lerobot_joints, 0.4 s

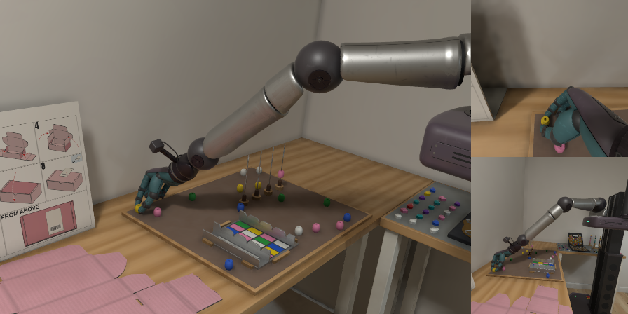R joints -32 99 -21 39 15 -1 59, 744 317 28, 17 47 -86, 94 -34 0, 10, tips 15 26 124, 16 57 126, 6 44 74, -10 40 66, -21 40 59. Torso joints 883. Base. Camera -160 971 593, 63 -69 -35, -71 -69 9
{"j1.pos": -32.4, "j2.pos": 98.6, "j3.pos": -21.4, "j4.pos": 39.3, "j5.pos": 15.3, "j6.pos": -0.7, "j7.pos": 58.9, "grip.pos": 10, "thumb_x.pos": 14.9, "thumb_y.pos": 25.8, "thumb_z.pos": 124.2, "index_x.pos": 16.2, "index_y.pos": 57.3, "index_z.pos": 126.0, "middle_x.pos": 6.4, "middle_y.pos": 43.7, "middle_z.pos": 74.2, "ring_x.pos": -9.8, "ring_y.pos": 39.9, "ring_z.pos": 66.0, "little_x.pos": -21.0, "little_y.pos": 39.6, "little_z.pos": 59.4, "t1.pos": 882.8, "forward.pos": 0.0, "left.pos": 0.0, "turn_left.pos": 0.0}

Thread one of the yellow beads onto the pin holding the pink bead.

{"j1.pos": -31.6, "j2.pos": 94.7, "j3.pos": -18.5, "j4.pos": 44.5, "j5.pos": 13.3, "j6.pos": -2.5, "j7.pos": 57.2, "grip.pos": 0, "thumb_x.pos": 16.4, "thumb_y.pos": 43.0, "thumb_z.pos": 119.9, "index_x.pos": 18.5, "index_y.pos": 43.0, "index_z.pos": 119.9, "middle_x.pos": 6.4, "middle_y.pos": 43.7, "middle_z.pos": 71.7, "ring_x.pos": -9.8, "ring_y.pos": 40.4, "ring_z.pos": 63.5, "little_x.pos": -21.0, "little_y.pos": 39.6, "little_z.pos": 56.4, "t1.pos": 882.9, "forward.pos": -0.1, "left.pos": 0.0, "turn_left.pos": 0.0}
